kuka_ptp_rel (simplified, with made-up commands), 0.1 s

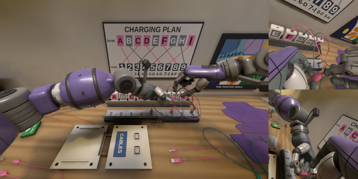R joints 139 75 -96 114 124 -42 -30, 501 -171 238, 21 33 -92, 47 79 39, 8, tips 15 30 124, 16 63 125, 6 43 73, -10 40 65. L joints 114 25 -81 101 85 -42 101, 498 -159 190, -38 -85 -36, -86 18 48, 4, tips 18 -33 106, 19 -59 107, 7 -45 63, -10 -43 56. Torso joints 342. Base. Head 0 33. Camera 199 0 442, 84 0 -54, 0 -100 0

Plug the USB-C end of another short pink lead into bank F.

R: PTP_REL {A1 -1.05, A2 -0.29, A3 -0.28, A4 0.25, A5 -0.71, A6 1.21, A7 -0.08}
R: GRIP(10.9)
L: GRIP(0.0)
